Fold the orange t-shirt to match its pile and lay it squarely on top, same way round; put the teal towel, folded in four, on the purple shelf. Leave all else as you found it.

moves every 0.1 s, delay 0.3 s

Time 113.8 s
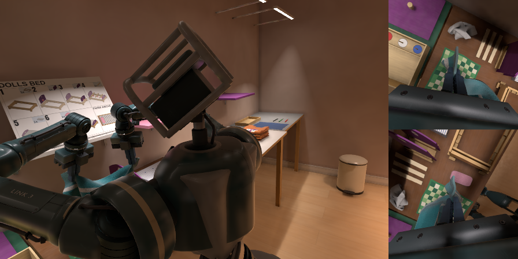C514 R432577452496597524600503507004e494533484 L387577423463591519545500590004e388541341

R496476505510484505500 L502476493504504506500
R496475505509484505500 L502475493504504505500
R497475505509484505500 L502475493503504505500
R497475505510485505500 L502475493503503506500e504489488
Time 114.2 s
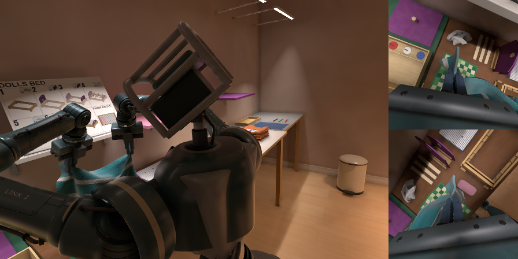C514 R430567455482592535595507530004e497527483 L388567420456586526550499587004e389537336

R496475504510485505500 L503476493504503506500
R496475503510484504500 L503475492504504506500
R497475504509484504500 L503475492503504506500
R497475504509484505500 L503474493503504506500
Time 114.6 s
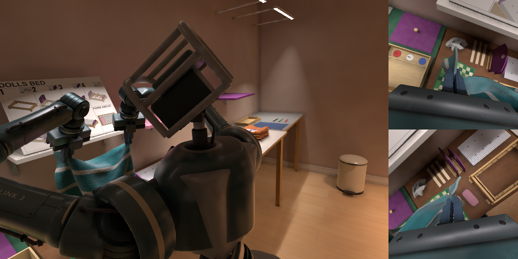C514 R429556456468585542586507551004e501523483 L389557417451581532554499584004e391533331

R497475503509484505500 L503475494503503506500
R497476502510485505500 L503475494504503506500
R498480502508487504500 L503480494503503504500
R499486501506491503500 L503485496502503503500
